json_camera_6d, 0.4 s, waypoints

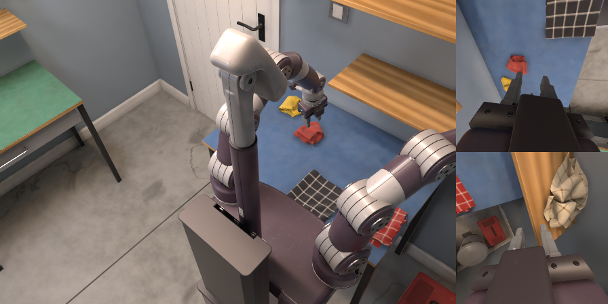R 736 10 1116, 44 5 90, 54 -82 -22, 35. L 314 -120 1417, 18 48 86, -83 54 -13, 40. Base. Camera 2066, -9 -64 -76
{"right": {"position": [0.736, 0.010, 1.116], "rotation": [-0.719, -0.576, 0.389, 0.536, -0.816, -0.217], "gripper": 0.035}, "left": {"position": [0.314, -0.120, 1.417], "rotation": [0.522, 0.694, -0.497, -0.834, 0.537, -0.126], "gripper": 0.040}, "base": [0.000, 0.000, 0.000]}

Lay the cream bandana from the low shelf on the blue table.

{"right": {"position": [0.777, -0.018, 1.117], "rotation": [-0.825, -0.400, 0.400, 0.332, -0.915, -0.230], "gripper": 0.035}, "left": {"position": [0.313, -0.120, 1.417], "rotation": [0.522, 0.693, -0.497, -0.834, 0.538, -0.126], "gripper": 0.040}, "base": [0.000, 0.000, 0.000]}
